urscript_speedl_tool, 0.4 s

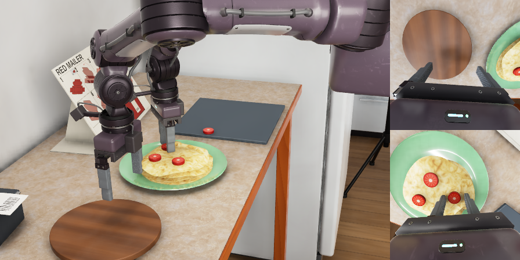R -91 594 1261, 0 100 0, -35 0 94, 45. L -169 547 984, 0 100 0, 41 0 91, 110. Base. Camera 644, -1 41 91, 100 3 0

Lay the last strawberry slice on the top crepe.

speedl(in_tool([-0.079, 0.050, -0.086, 0.00, 0.00, 0.00]), a=5) # right
rq_move(150) # right
speedl(in_tool([0.000, -0.001, 0.000, 0.00, 0.00, 0.00]), a=5) # left
rq_move(1) # left
set_base([0.000, 0.000, 0.000])
